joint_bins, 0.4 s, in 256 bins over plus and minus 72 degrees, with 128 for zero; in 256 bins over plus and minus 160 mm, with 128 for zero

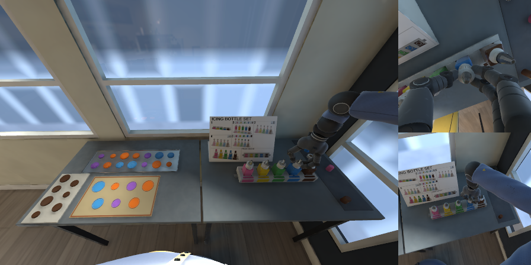R joints 112 57 -124 112 -72 5 -112, 683 -414 925, 0 -1 -100, -27 -96 1, 23, tips 0 -23 175, 15 23 177, -15 23 177. Torso joints 704. Base. Camera 138 11 1527, 73 17 -66, 23 -97 -1

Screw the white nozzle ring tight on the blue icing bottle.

125 129 133 127 125 128 201 15 128 128 128 128 128 128 128 128 128 128 128 128 128
